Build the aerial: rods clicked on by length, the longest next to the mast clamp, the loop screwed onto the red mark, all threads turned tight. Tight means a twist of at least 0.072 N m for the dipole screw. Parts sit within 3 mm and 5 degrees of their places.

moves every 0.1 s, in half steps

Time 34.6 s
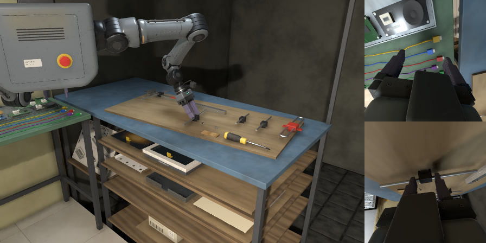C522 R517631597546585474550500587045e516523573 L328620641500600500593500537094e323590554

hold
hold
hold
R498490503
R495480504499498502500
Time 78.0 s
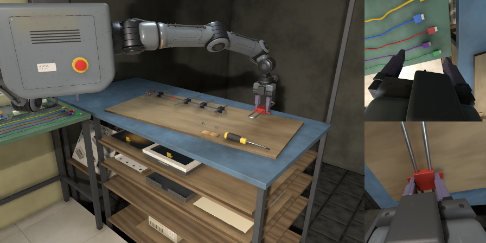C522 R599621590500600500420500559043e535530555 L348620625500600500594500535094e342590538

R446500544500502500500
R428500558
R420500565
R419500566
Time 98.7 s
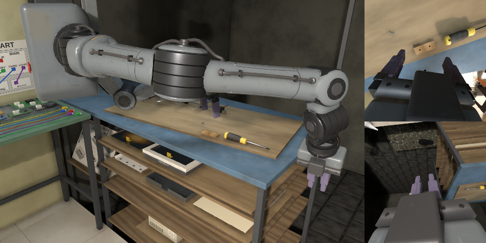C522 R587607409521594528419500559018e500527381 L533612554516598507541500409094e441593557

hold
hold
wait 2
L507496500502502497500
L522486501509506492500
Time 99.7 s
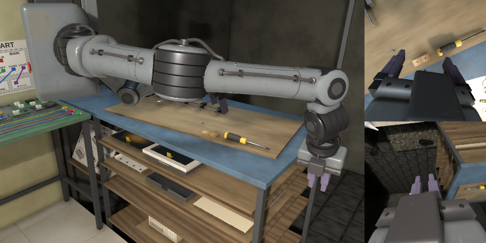C522 R587607409521594528419500559018e500527381 L545604554534592520531509405094e445589562

L584436476535536461500
L585434462536542460500e527462544
L580438445535550461500e529454548
L570450435536558467500e527448551
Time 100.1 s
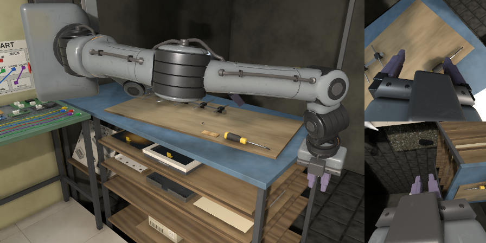C522 R587607409521594528419500559018e500528381 L563590546566570527506531405094e451580571

L554470430535562474500e525442552
L534498433532564484500e521438554
L513528447528566496500e517434556
L492556471527562508500e515430557
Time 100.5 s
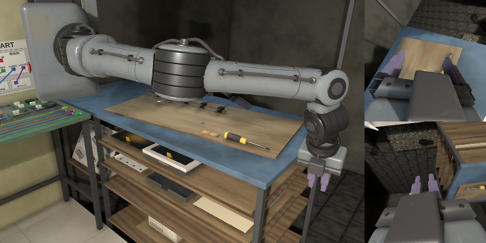C522 R587607409521594528419500559018e500527381 L572589532583556506469555422094e456566583

L474574505524554521500e510426556
L456582537518546532500e505426552
L446580567512534540500e501426548
L435572588509522545500e497428543
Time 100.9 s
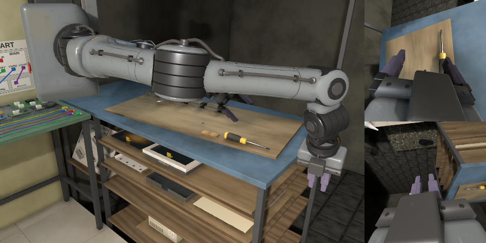C522 R587607409521594528419500559018e500528381 L563606538568572489434554447094e457550594

L429556599503512545500e492436540
L426540602499504544500e490440535
L426526602497498543500e488442531
L430512595495494539500e486452527
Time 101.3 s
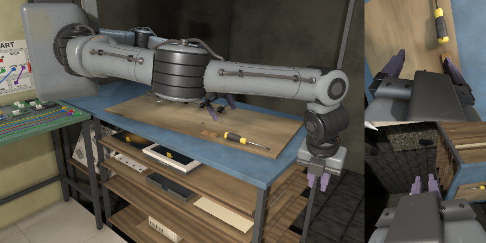C522 R587607409521594528419500559018e500527381 L548615560541590486418530451094e455537603

L433504584493490535500e489458524
L438496571494488531500e487458520
L448492558495488526500e487468513
L459490547494488521500e493476512
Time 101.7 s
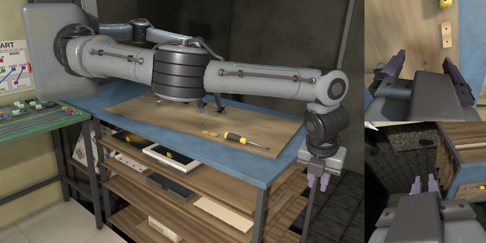C522 R587607409521594528419500559018e500528381 L534615576521597484418509443094e451529608

L469492534495490516500e495484509
L479494521497494510500e497488508
L487498510498498506500e497492500
Le500494497
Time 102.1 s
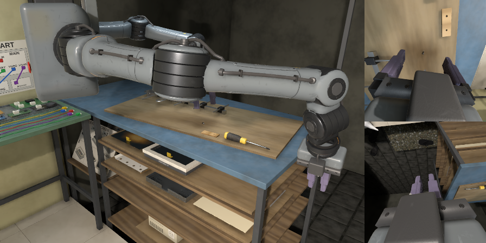C522 R587607409521594528419500559018e500527381 L529613582514597483421501439094e450526609

hold
hold
hold
L502514501489500491460
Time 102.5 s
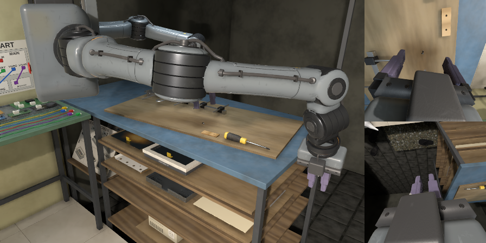C522 R587607409521594528419500559018e500528381 L529613582513598482421500439094e450526609

L500532503473500479460
L495552506456500466460
L495560509444500457500
L495560509443498456460
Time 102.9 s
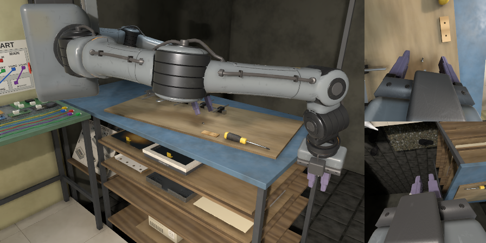C522 R587607409521594528419500559018e500528381 L529623583534583455421499439066e434540621

L497552510450498459460
L498542509469500474468
L500532507487500487500
L503520502
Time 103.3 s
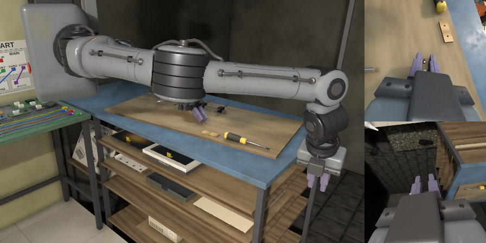C522 R587607409521594528419500559018e500528381 L528633584548562438421500439019e425554623

L500514500
L500508500
hold
hold
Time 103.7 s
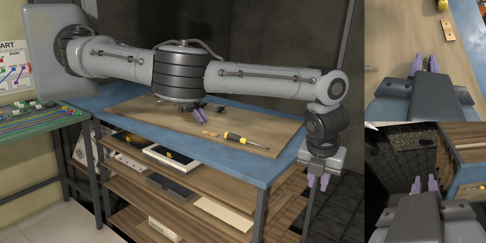C522 R587607409521594528419500559018e500528381 L529634584549561437421501439019e426555622

L498502499
L498502499500500500481
hold
hold
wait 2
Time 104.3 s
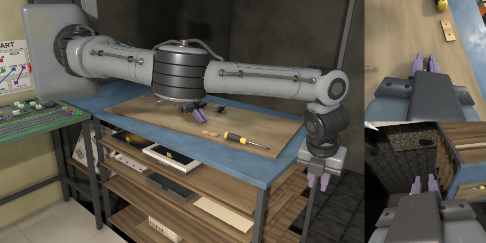C522 R587607409521594528419500559018e500528381 L528634584549561437421501439010e425555622

hold
hold
L498502499
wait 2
L498490499
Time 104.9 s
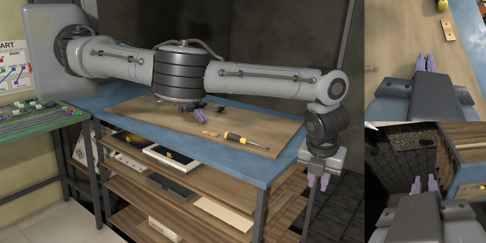C522 R587607409521594528419500559018e500528381 L528634584549561437421501439007e425556622

L498474499
L499456504501502498500
L493448515506506495500
L482460539521520483500e484454521
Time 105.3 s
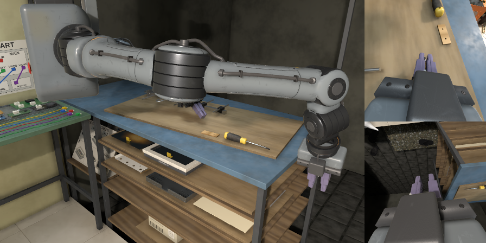C522 R587607409521594528419500559018e500528381 L528626585549561438420504440007e423551625

L470478565534534473500
L462488582541542466500
L457496588547548465500
L456498590547552465500
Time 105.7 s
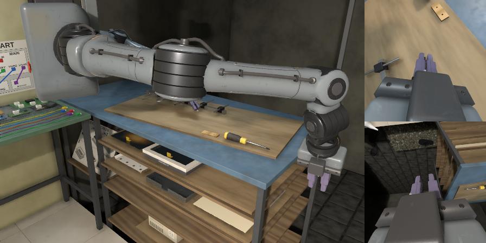C522 R587607409521594528419500559018e500527381 L519623602546569443411538474007e418541630

L457498593546554467500
L455498591546554467500
L455498591544556469500
L455498591545558471500
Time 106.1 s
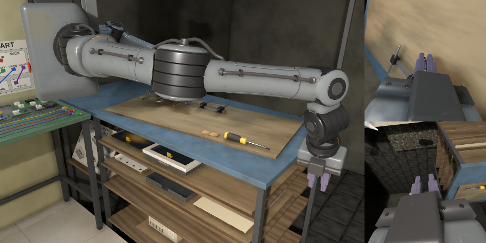C522 R587607409521594528419500559018e500527381 L509623623542576450424559527007e414532632

L458496591545558471500
L458498591542560472500e496478502
L457498593541562476500e501496498
L455498591540562478500e503502500
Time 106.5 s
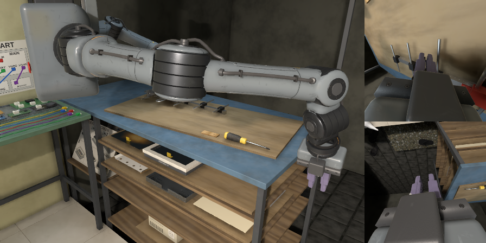C522 R587607409521594528419500559018e500527381 L499622643537583459460554574007e413528632

L456498590540564478500e507500498
L455498591540566480500e516502495
L456498590539566482500e522508491
L456498590538568484500e531516489
